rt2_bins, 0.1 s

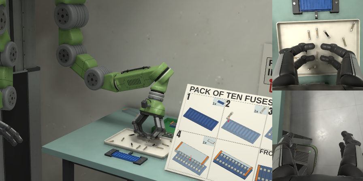R 321 -320 56, 53 20 -82, 15 -98 -13, 126, tips 18 -74 147, 18 74 147, -18 74 147, -18 -74 147. L 540 161 25, 4 -37 -93, -99 -11 1, 13, tips 18 14 131, 18 -15 131, -18 -15 131, -18 15 131. Base. Camera 1387 -953 590, -61 75 -26, 77 64 4

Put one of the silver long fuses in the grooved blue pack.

0 128 128 128 128 128 128 0 128 128 128 128 128 128 128 128 128 128 128 128 128 128 125 128 128 128 229 128 128 128 128 128 128 128 128 128 128 128 128 128 128 128
